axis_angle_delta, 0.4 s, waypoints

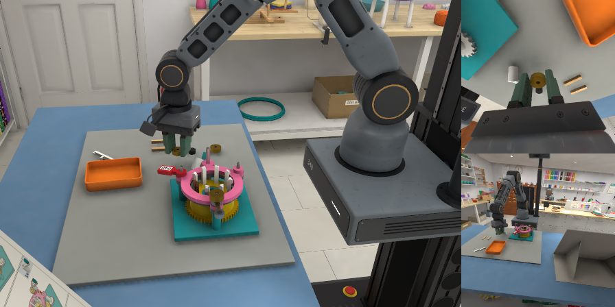R 495 -85 57, 0 0 -100, 89 -46 0, 27. Base. Camera 529 799 573, -15 -84 -52, -99 16 3

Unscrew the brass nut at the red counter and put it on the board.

position: 0.0 -2.7 -2.6; rotation: -0.02 0.00 -1.00 21.7; gripper: 0.0
